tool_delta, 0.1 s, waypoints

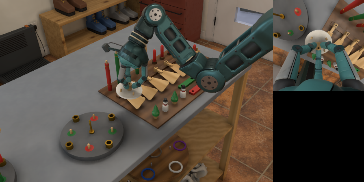R -52 565 794, -16 99 5, 69 7 72, 12, tips 0 -14 152, 13 7 153, -12 7 152. Base. Camera 690, -3 60 80, 100 5 0

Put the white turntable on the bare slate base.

R505358516497487469488t500512494i483491490m517491490 B501500500
